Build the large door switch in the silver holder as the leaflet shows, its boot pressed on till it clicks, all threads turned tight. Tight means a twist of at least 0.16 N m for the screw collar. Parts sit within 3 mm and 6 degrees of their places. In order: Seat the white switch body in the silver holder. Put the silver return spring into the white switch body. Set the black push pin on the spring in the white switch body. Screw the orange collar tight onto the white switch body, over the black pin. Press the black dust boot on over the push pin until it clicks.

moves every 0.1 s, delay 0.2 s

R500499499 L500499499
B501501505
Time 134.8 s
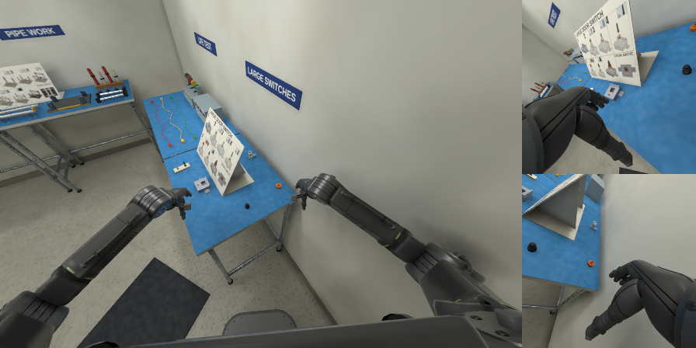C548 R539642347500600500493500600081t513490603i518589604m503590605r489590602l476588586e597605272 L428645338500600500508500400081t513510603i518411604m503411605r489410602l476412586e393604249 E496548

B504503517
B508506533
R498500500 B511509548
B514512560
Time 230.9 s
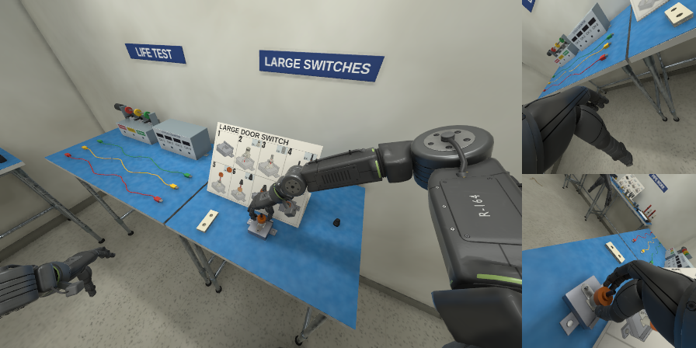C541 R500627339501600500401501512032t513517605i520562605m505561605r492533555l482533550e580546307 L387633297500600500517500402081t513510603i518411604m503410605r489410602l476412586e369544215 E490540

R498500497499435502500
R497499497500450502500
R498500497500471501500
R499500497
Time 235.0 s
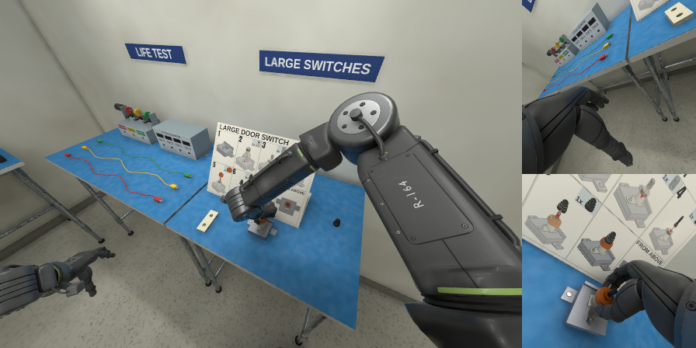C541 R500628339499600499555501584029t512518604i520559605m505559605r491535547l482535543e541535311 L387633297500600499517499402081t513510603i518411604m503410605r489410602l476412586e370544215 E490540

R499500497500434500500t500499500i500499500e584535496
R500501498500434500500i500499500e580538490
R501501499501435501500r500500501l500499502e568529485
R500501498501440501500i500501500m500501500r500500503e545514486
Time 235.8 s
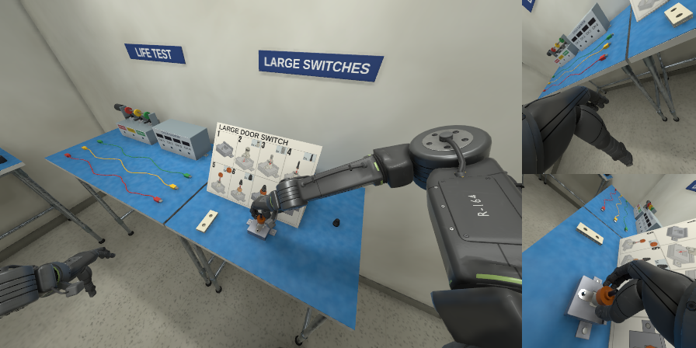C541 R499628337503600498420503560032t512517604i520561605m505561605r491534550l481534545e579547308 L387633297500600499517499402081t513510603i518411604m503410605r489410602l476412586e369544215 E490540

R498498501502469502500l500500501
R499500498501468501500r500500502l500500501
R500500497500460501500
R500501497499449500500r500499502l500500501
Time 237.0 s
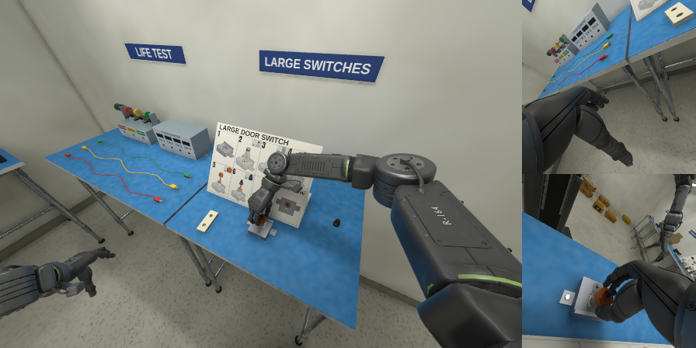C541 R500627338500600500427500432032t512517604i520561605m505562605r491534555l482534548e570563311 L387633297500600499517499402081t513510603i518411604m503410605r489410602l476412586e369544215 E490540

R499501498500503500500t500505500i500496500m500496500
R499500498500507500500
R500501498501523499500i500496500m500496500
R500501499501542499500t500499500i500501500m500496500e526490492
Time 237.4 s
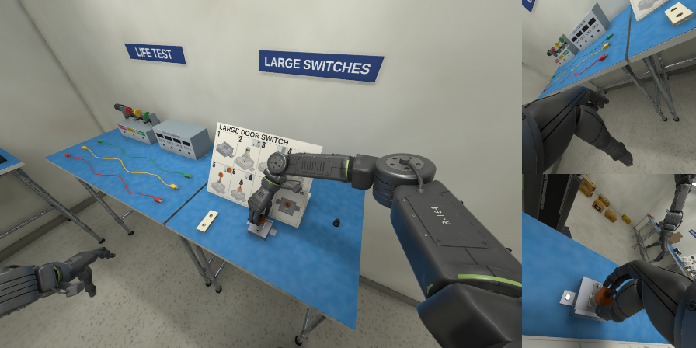C541 R500627338500600500426500433028t512519604i520560605m505560605r491534555l482533550e570563311 L387633297500600499517499402081t513510603i518411604m503410605r489410602l476412586e369544215 E490540

R500501499501557499500t501505499i499499500m500498500
R499500498501564500500t502513497i499495499m500495498r500500498l500500498e526467489
R498500497500558501500t503519495i499491498m500493497
R497500495500548502500i499490498r500500497
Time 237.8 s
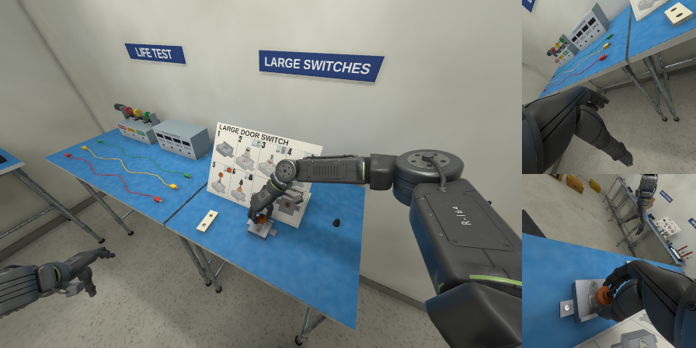C541 R500628338502600500403502477026t512520604i520559605m505558605r491534555l482533550e578559309 L387633297500600499517499402081t513510603i518411604m503410605r489410602l476412586e369544215 E490540

R497500494500538501500t503517495i499490497m500492497l501500498e491465499
R498501493499535500500r500500498e497486499
R498501495499542500500r500500498l501500498e512520498
R499501498501554500500t504517495i498491498r500500498l500500498e515536499
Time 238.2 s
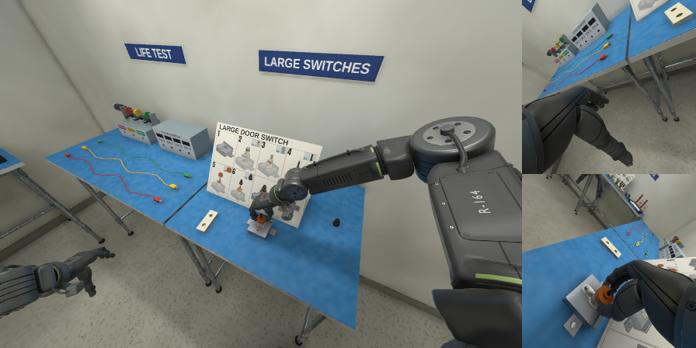C541 R500628338501600499406501533024t511522604i521558605m505557605r492534552l482533547e578543307 L387633297500600499517499402081t513510603i518411604m503410605r489410602l476412586e369544215 E490540

R500501500502563500500
R499500500502567500500t506517495r500500498l500500498e484525509
R498500499502567500500e469513513
R498500499501567500500e453494515
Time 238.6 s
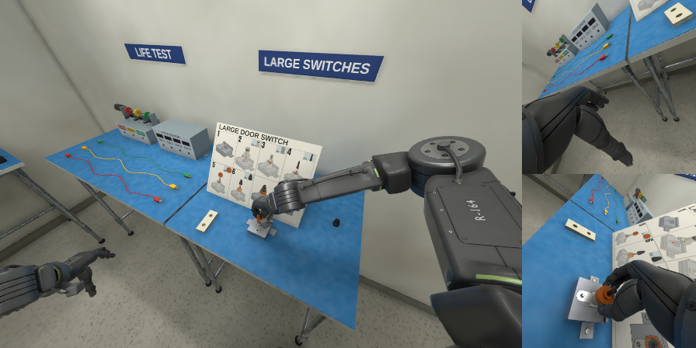C541 R499628338501600498443502582024t511522604i520559605m505557605r492534550l482533545e580551307 L387633297500600499517499402081t513510603i518411604m503410605r489410602l476412586e369544215 E490540

R499501499501567499500i499490497r500501499l500501499e439478514
R500501499501567499500e430464509
R500500499501567498500e426458501
R500500499501565498500e430463494
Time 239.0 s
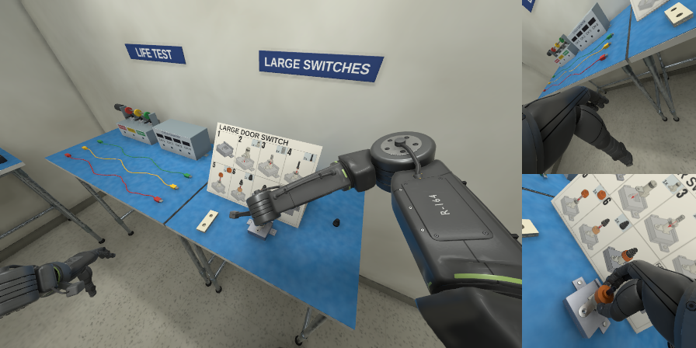C541 R499628338499600498519502598024t512522604i520559605m505557605r492534549l482534544e565552313 L387633297500600499517499402081t513510603i518411604m503410605r489410602l476412586e369545215 E490540

R499499499501549499500i498490498r500501499l500501499e451477493
R499499499501528499500
hold
hold
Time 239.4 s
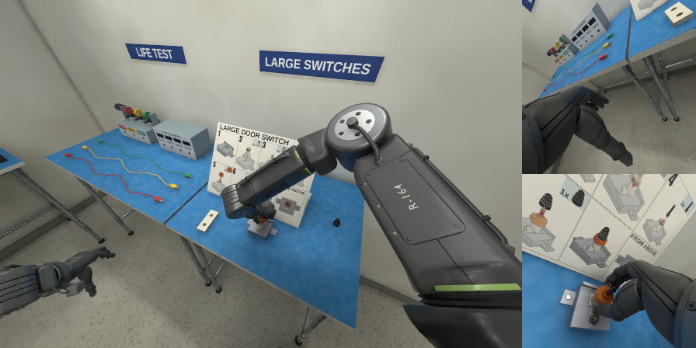C541 R500628339499600500577501564024t512521604i520558605m505557605r492535548l482535543e541539312 L387633297500600500517500402081t513510603i518411604m503410605r489410602l476412586e370544216 E490540

hold
hold
Rt503515496i499492498m500494498r500501499
R500500499499497500500t501506499i500497499m500498499e503495499
R500500499499492500500t500499500i500501500m500501500r500499500e504491498
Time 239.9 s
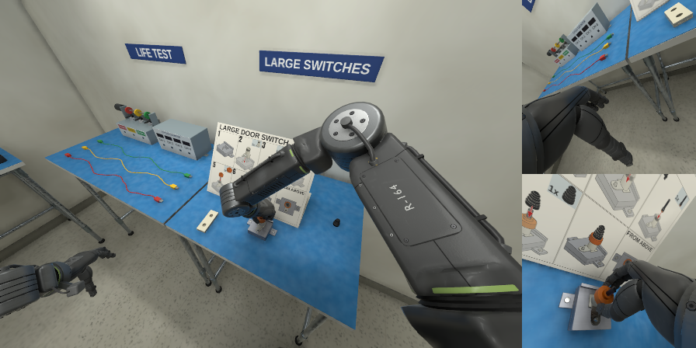C541 R500628338499600500580501560024t512521604i520558605m505556605r492535547l482535543e538539312 L387633297500600499517499402081t513510603i518411604m503410605r489410602l476412586e370544216 E490540

R500500499500475500500t500499500r500499501
R499500498500456499500t500499500i500502500m500502500e530492501
R499501498500442499500t500499500i500502500m500503500e549499503
R499501497500436500500t500499500i500502500e563509503
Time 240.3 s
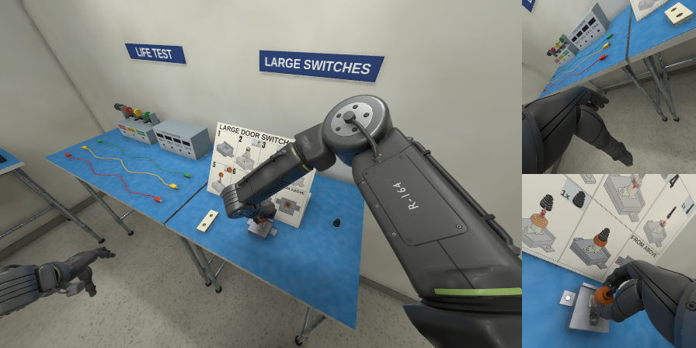C541 R500628339499600500568501573028t512519604i520559605m505558605r492535547l482535543e538536311 L387633297500600499517499402081t513510603i518411604m503410605r489410602l476412586e370544215 E490540

R499501497500435501500e577521500
R499500497500434501500e583533495
R500500498500434500500e580535489
R501500499501434500500l500500501e566527485
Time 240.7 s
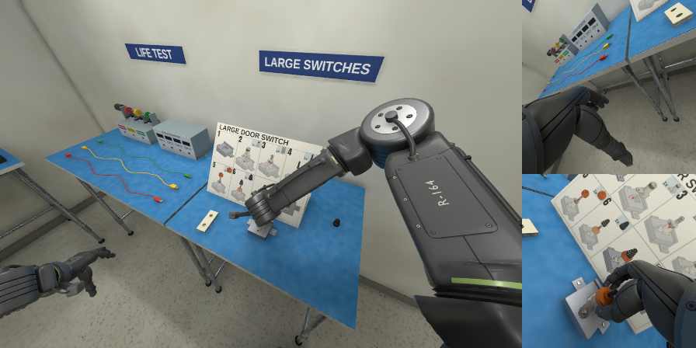C541 R500628338500600498499502600031t512518604i520561605m505560605r492535548l482535543e555537312 L387633297500600500517499402081t513510603i518411604m503410605r489410602l476412586e369544215 E490540

R500501498501439501500m500501500r500498502l500499503e545514486
R499501496500446502500t500499500r500499505l500499502e521497491
R498502493499452502500r500500504l501498504e497479497
R497501496500459502500r500500503l500499503e492482500
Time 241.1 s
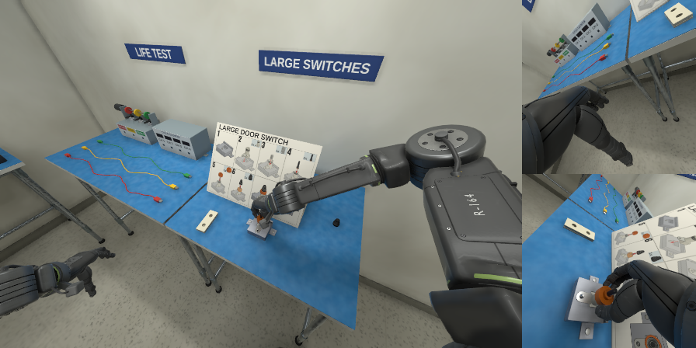C541 R499628338502600499430502571031t512518604i520561605m505561605r492534549l481535544e577547308 L387633297500600499517499402081t513510603i518411604m503410605r489410602l476412586e369544215 E490540

R497499501501465502500r500500502l500500502e500501500
R498499501501469501500l500500501
R499499498501469501500r500500502l501499502
R500500497500462500500
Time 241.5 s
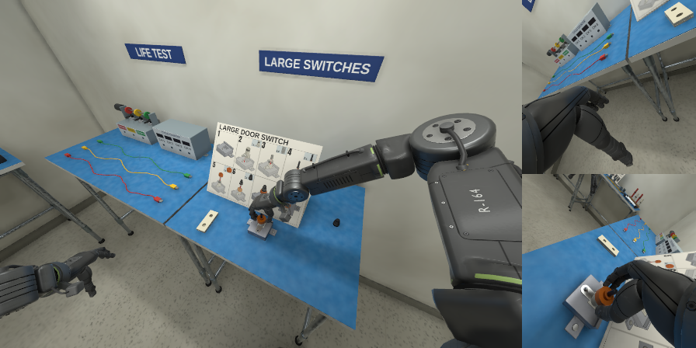C541 R500628338501600499405501530032t512517604i520561605m505562605r492534553l482534548e577542307 L387633297500600500517499402081t513510603i518411604m503410605r489410602l476412586e369544216 E490540

R500500497500450500500l500500501
R499500497499440501500r500500501l500500501e478541510
R498500497499435501500
R497499497499448502500
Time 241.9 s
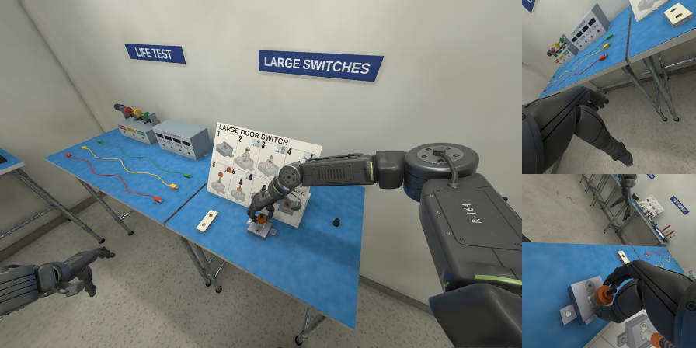C541 R500627339502600500402502481032t512517604i520562605m505562605r492534555l482533549e580555308 L387633297500600500517500402081t513510603i518411604m503410605r489410602l476412586e369544216 E490540

R498500496500469501500
R499500497
hold
hold
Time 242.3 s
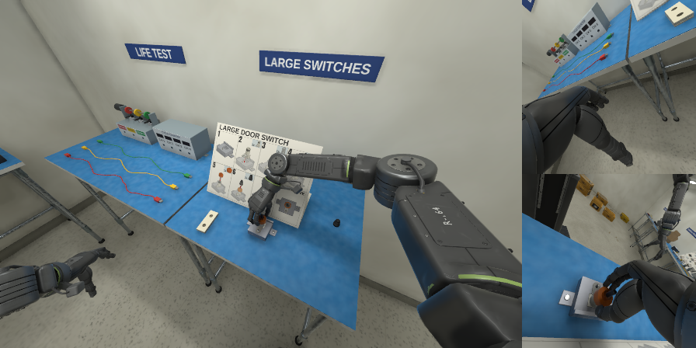C541 R500628338500600500426500433032t512517604i520562605m505562605r492534555l482533550e571563311 L387634297500600499517499402081t513510603i518411604m503410605r489410602l476412586e370544215 E490540

Ri500499500
R499501498500502499500t500505500i500495500m500496500
R499501498500506500500i500495500
R500501498501521500500i500495500m500496500e513496497
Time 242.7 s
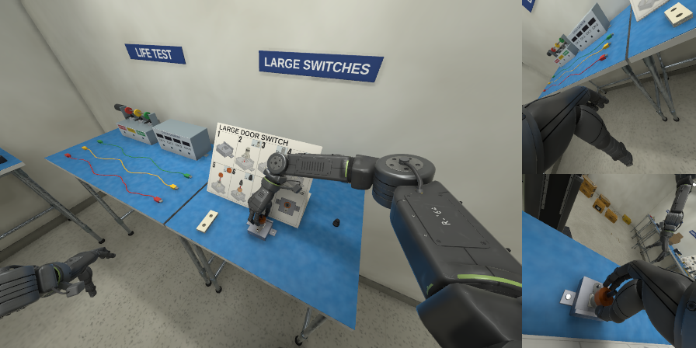C541 R499628338500600500427500432032t512517604i520561605m505561605r492534555l482533550e570563311 L387633297500600499517499402081t513510603i518411604m503410605r489410602l476412586e369544215 E490540

R500501499501541500500t500499500i500499500m500496500
R500501499501556499500t501504499i499497499m500499500
R500501498500563499500t502512498i499494499m500497499r500500498l500501499e526470489
R498500497500559500500t503519495i499491498m500493497l501500498 Le499505502
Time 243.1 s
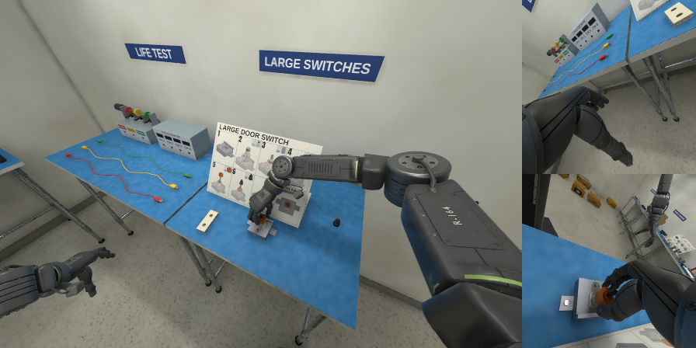C541 R500628338501600500410501457027t511518605i520558606m505558605r492534555l482533550e575561310 L387633297500600499517499402081t513510603i518411604m503410605r489410602l476412586e369544215 E490540

R497500496500548501500t503518495i499491498m500491497r500500497e497455497
R497500494500539501500t503518495i498489497m499489496l501500498e490464499
R498501493499534500500r500500498l500500498e498484498
R499501495500540500500r500500498l500500498e514516497
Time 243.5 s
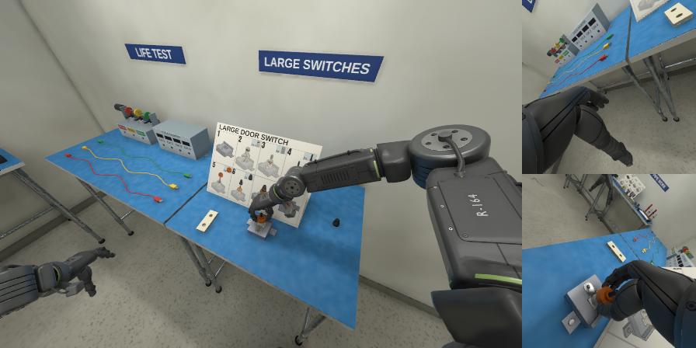C541 R500628338502600500402502522024t512522604i521557606m506559605r492534553l483533548e579546308 L387633297500600500517500402081t513510603i518411604m503410605r489410602l476412586e369544215 E490540

R499501498501551500500m500491497r500500498l500500498e516537499
R500501501502561501500
R499500501502566501500r499500498l500500498e487526508
R499500500502567500500e472515512
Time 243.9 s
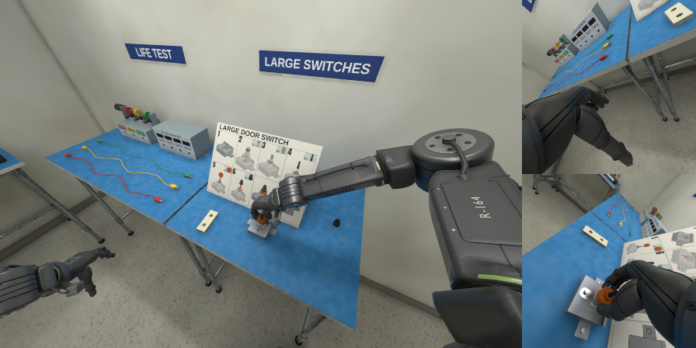C541 R500628338502600498426503567024t512521604i520557606m505558605r492533551l483533546e580548307 L387633297500600499517499402081t513510603i518411604m503410605r489410602l476412586e369545215 E490540

R498500499501567500500e455497515
R499501498501566499500r500501499l500501499e441478514
R499501498501566499500e431465510
R500501499501567498500e426460503
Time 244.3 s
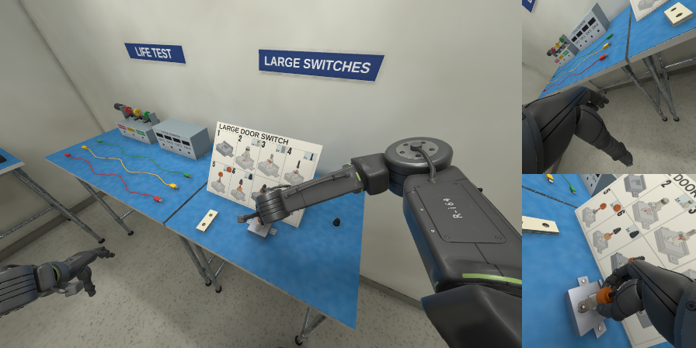C541 R499627338499600498496502600024t512521604i520556605m505558605r492533549l482533544e572554311 L387633297500600500517499402081t513510603i518411604m503410605r489410602l476412586e369544215 E490540

R500500499500567498500e428463496
R500499499500553498500r500501499l500501499e446474493
R500499499500532499500
hold
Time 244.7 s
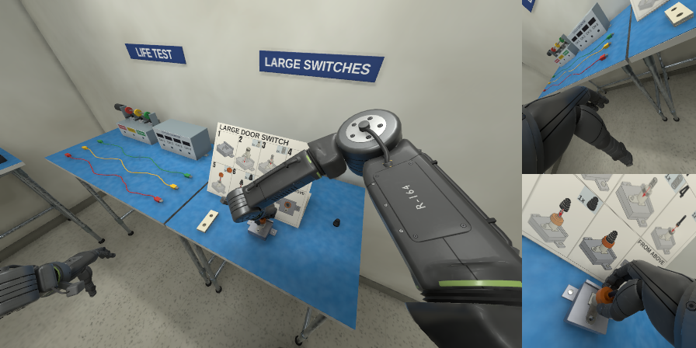C541 R500628338499600499568502574024t512521604i520556605m505558605r492534548l482534544e547542313 L387633297500600499517499402081t513510603i518411604m503410605r489410602l476412586e370545215 E490540

hold
hold
R499500498t502518495r500501499
Rt502517495i499491498
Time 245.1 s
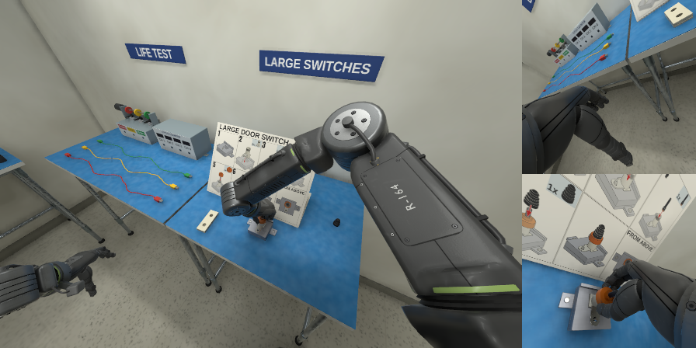C541 R500628338499600499580501560024t512521604i520556605m505558605r492535547l482535543e539539312 L387633297500600499517499402081t513510603i518411604m503410605r489410602l476412586e369544215 E490540

R499500498501497499500t501508498i499496499m500496498e501496499
R500500499501493499500t501500500i499500500m500499500r500499501e500492498
R500500499500479499500t500499500i500501500m500501500
R499500498500460500500t500499500i500502500m500502500e528492501
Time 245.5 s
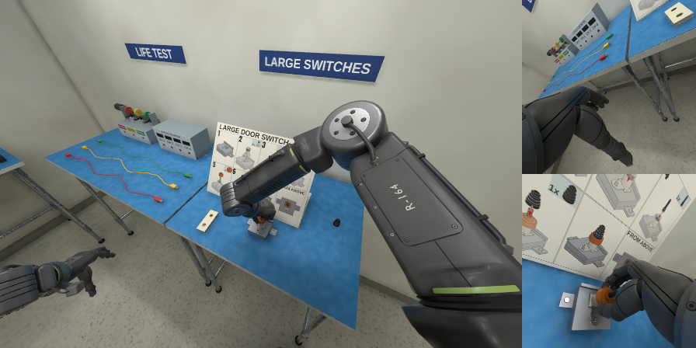C541 R500628338499600500579501561025t512520604i520556606m505558605r492536547l482535543e538538311 L387633297500600499517499402081t513510603i518411604m503410605r489410602l476412586e370544215 E490540

R499501498500444500500t500499500i500502500m500503500e546498503
R499501498500437500500t500498500i500504500m500503500e560505503
R499501497500434500500t500498500i500503500e574518501
R499500497500434500500e584529496
